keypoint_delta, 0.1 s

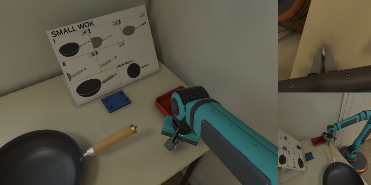R 144 629 336, 0 100 0, -93 0 36, 5. Camera 657, 2 74 67, 100 -3 0

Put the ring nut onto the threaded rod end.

R500497501494499502505499498
